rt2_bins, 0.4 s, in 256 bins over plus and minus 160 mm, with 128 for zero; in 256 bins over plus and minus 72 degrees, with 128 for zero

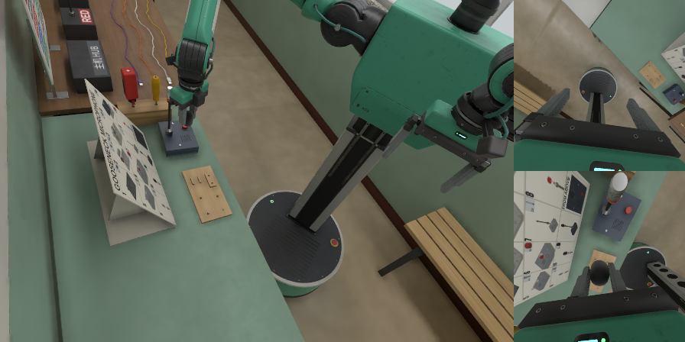R 365 -519 240, 0 -1 -100, -100 5 0, 34. L 421 52 536, 0 0 -100, 0 -100 0, 110. Base. Camera 919 -107 866, -63 -16 -76, -51 83 25

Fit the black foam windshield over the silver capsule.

0 100 65 175 128 128 127 177 128 128 128 128 128 128 0 128 128 128
